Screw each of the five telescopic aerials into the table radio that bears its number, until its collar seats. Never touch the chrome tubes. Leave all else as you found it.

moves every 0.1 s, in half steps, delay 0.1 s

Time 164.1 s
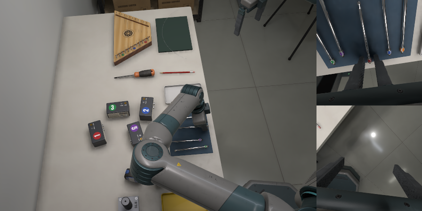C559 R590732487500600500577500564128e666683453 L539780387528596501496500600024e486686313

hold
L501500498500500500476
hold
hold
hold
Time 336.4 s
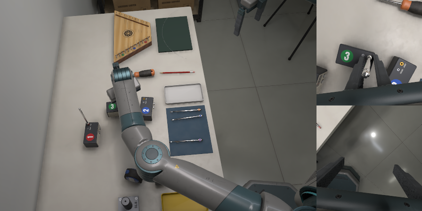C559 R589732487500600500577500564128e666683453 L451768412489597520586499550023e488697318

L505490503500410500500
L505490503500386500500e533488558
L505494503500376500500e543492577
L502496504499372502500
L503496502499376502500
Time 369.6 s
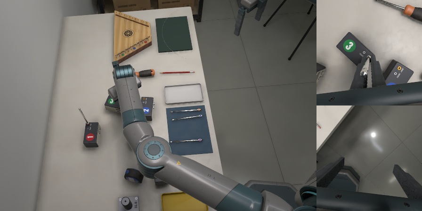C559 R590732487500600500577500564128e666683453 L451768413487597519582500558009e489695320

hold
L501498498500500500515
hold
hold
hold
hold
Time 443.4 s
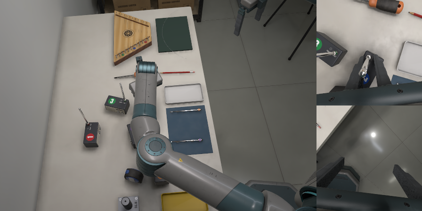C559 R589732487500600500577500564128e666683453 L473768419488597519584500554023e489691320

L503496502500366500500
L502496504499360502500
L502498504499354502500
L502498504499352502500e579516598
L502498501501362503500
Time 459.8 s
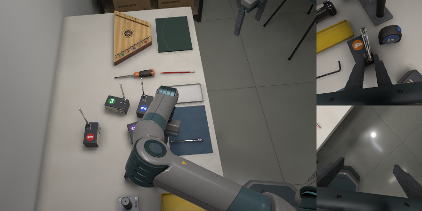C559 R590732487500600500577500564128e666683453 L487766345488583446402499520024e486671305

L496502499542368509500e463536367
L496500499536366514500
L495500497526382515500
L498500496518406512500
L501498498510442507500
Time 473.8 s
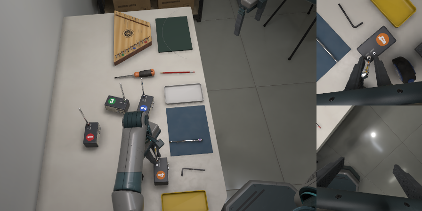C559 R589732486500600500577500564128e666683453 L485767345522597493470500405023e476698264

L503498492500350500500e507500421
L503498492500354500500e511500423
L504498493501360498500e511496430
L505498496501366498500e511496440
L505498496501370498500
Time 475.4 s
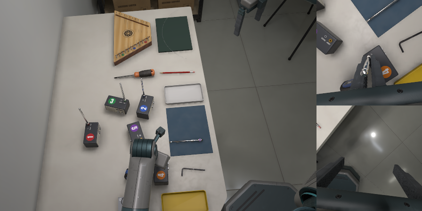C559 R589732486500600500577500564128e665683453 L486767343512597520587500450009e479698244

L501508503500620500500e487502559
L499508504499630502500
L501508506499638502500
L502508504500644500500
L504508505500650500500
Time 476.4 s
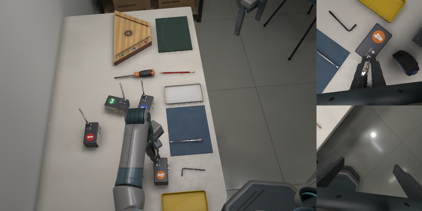C559 R590732487500600500577500564128e665683453 L486767345513597481419499442009e476697273

L508508498501658498500
L508508498501658498500e501498517
L508508496501658498500e500496500
L508508496499658497500e498496484
L507508493499658497500e498500470
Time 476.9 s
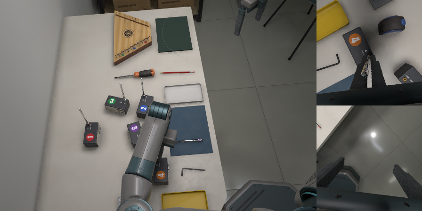C559 R590732487500600500577500564128e665683453 L487767345491597479407499537009e477696277

L507508493498660499500e498500453
L506508492498658499500e499496440
L503508492498656499500
L503508492498650499500
L501508491498644499500
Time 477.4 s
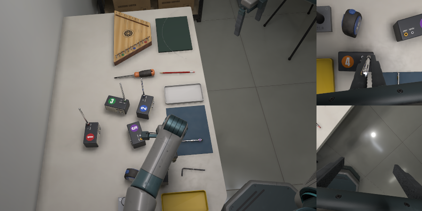C559 R590732486500600500577500564128e665683453 L488767344476597498492500600009e476695267

L500508493501638498500
L499508494499632497500
L499508494500628500500e513500434
L499508494500624500500
L498508496500622500500
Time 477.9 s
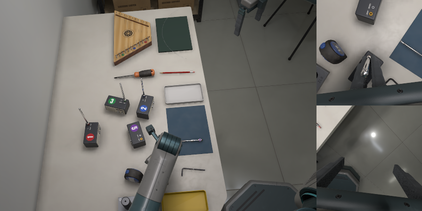C559 R590732486500600500577500564128e665683453 L487767343487597519582500558009e479695247

L498508496500614500500
L499508497500582500500
hold
hold
hold
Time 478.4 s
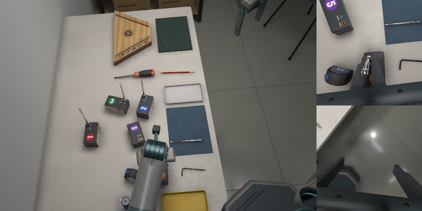C559 R590732486500600500577500564128e665683453 L487767343498597524600500510009e480696243

hold
hold
L501506498498500499513
hold
hold
L504498498
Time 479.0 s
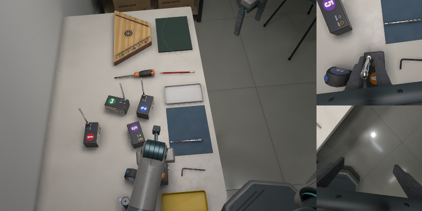C559 R589732487500600500577500564128e665683453 L486768343499597523600499509022e480696243

L504496498501480503500
L506494499499446502500
L506490502500414500500
L508492503500392500500e491492547
L505494503500384500500e488496557
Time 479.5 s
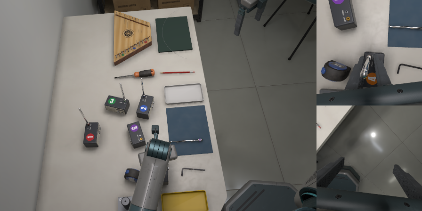C559 R589732486500600500577500564128e665683453 L487767343492597521592500539022e479696246

Re493508500 L505496503499378502500
L505498503501374503500
L504498505501368503500
L504496505502360501500
L501496506500354500500
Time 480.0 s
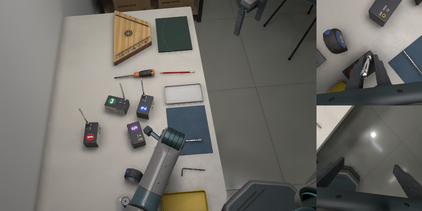C559 R589732487500600500577500564128e665684453 L488767344478597507529500596022e477697260

L502498504500350500500e494504588
L499498504499346502500
L498498503499344502500
L498498503499342502500e501504553
L497498501499342502500
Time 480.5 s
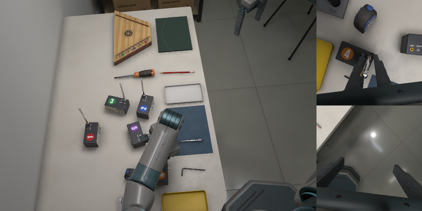C559 R590732487500600500577500564128e665684453 L487767345484597484429500571022e476698274

L497498501499344502500
L496498499500344500500
L494498498500344500500e499508490
L495498497500342500500
L496498495500342500500
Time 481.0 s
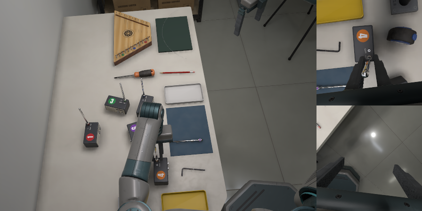C559 R589732487500600500577500564128e665684453 L486767345507597478405500468022e476699274

L497498493500342500500
L497498493500342500500
L500498493500344500500
L500498493500346500500
L502498494501352498500
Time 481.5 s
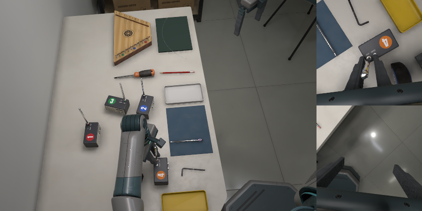C559 R589732486500600500577500564128e665684453 L485767344522597494476500403022e477701263

L504498493501356498500
L504498493501362498500e511496433
L506498494501368498500e511490445
L505496496500376500500e509494458
L507496497501408498500
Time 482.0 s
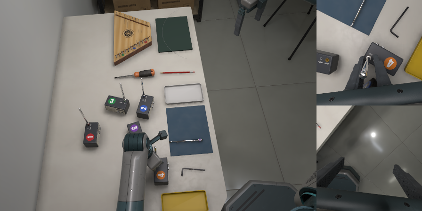C559 R589732486500600500577500564128e665684453 L486767343515597517576500435022e479700246

hold
L503498499
L502498501500494500478
hold
hold
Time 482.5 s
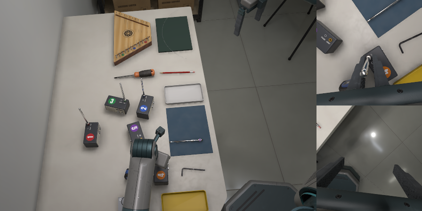C559 R589732486500600500577500564128e665684453 L486767343509597521592500462010e480700243

hold
L501498498500504500500
L501502498500536500500
L500506500500574500500
L499508502500606500500
L499508502500624500500e488504562
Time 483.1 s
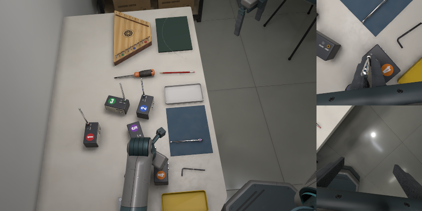C559 R590732486500600500577500564128e665684453 L486767343514597519581499441010e479701245

L499508504500634500500e487504573
L499508504502640501500e488502583
L502508504502646501500e490506587
L502508504502652501500e492504591
L504508505502656501500e495504590
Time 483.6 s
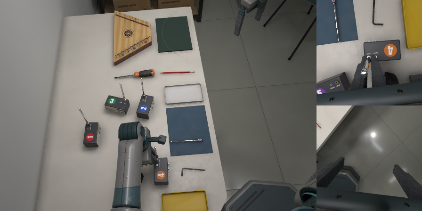C559 R590732486500600500577500564128e665684453 L485767344523597497487500401010e477701262

L505508503502658501500e498504583
L507508504502658501500e500500572
L508508503500658500500e501500556
L509508501500658500500e502498544
L508508498500658500500e502500530
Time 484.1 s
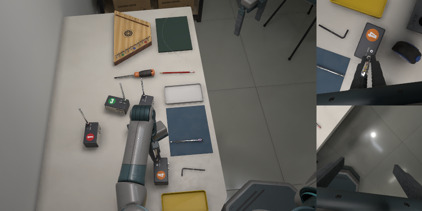C559 R590732486500600500577500564128e665684453 L486767345507597478405499468010e477700275

L508508498501658498500e501498510
L508508496501658498500e500498493
L508508496499658497500e499498480
L506508494498658499500e497494464
L506508494498658499500
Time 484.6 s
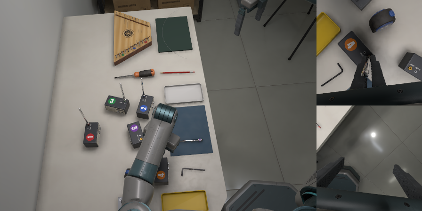C559 R590732486500600500577500564128e665683453 L487767345483597484429499571010e476698274

L504508493498656499500
L503508492499654497500
L503508492499650497500
L501508491501644498500e508502412
L500508493500638500500e509498417
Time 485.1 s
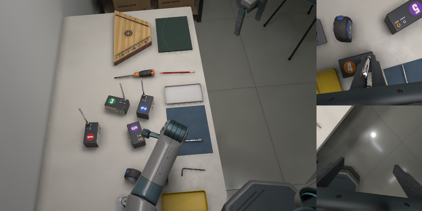C559 R590732486500600500577500564128e665684453 L488767344478597507528500596010e477698259

L499508494500632500500
L499508494500626500500
L499508494500622500500
L498508496500620500500
L498508496499604502500
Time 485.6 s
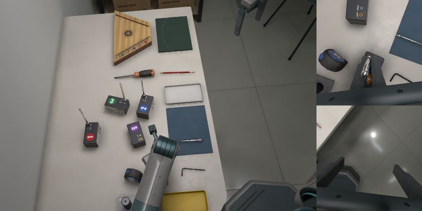C559 R590732486500600500577500564128e665684453 L487767343491597522592499539010e479698245

L499508497499570502500
hold
hold
hold
L502508497498502499500
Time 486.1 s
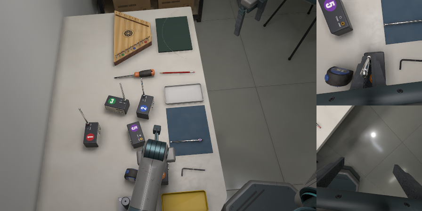C559 R590732486500600500577500564128e665684453 L487767343498597524600500509010e480698243

hold
hold
L502506497498500499513
hold
hold
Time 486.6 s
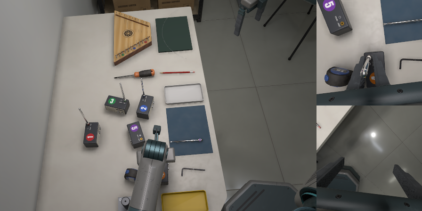C559 R589732487500600500577500564128e665684453 L487768343498597523600500509023e480698243

hold
L503498499500498500500
L504496501500470500500
L504494501500434500500e493492522
L506490502499404502500
L506490502501390503500
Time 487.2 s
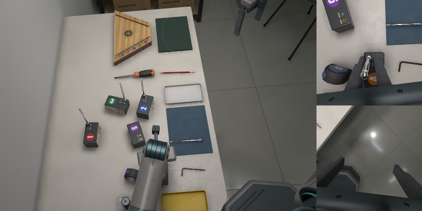C559 R589732486500600500577500564128e665684453 L487768343496597522597499523023e480698243

L508492503501384503500
L505496503502378501500
L505498503500372500500
L504498505500364500500
L502498504500358500500
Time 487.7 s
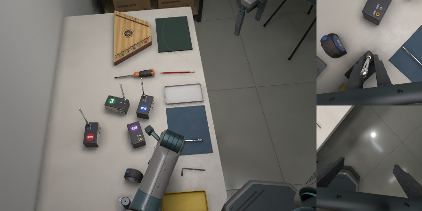C559 R589732486500600500577500564128e665684453 L488767344480597512550500587023e477698254

L501498506499354502500
L501498506499348502500
L499498504499346502500
L499498504499344502500e501506563
L498498503499342502500
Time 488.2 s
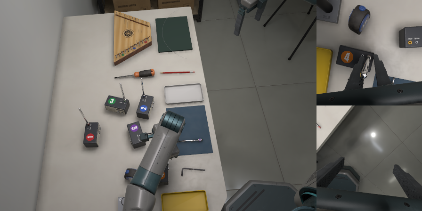C559 R590732487500600500577500564128e665684453 L488767345480597489451500587023e476700271

L496498502499342502500
L496498499499342502500
L495498497500344500500e500508500
L495498497500344500500
L495498497500342500500
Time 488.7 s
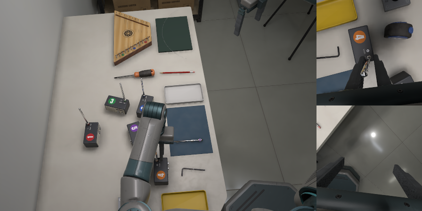C559 R590732487500600500577500564128e665684453 L487767346502597477400500494023e477702276

L496498495500342500500
L497498493500342500500e501504438
L499498494500344500500
L500498493500344500500
L503500492500348500500
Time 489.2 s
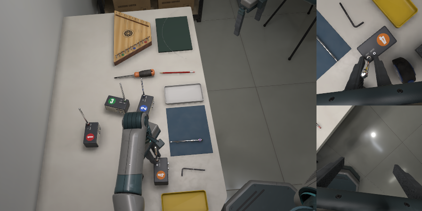C559 R589732486500600500577500564128e665684453 L485767345521597491461500408023e477702265

L502498494500352500500
L503496495501358498500
L506498494501364498500
L506496494501368498500
L505496496501384498500
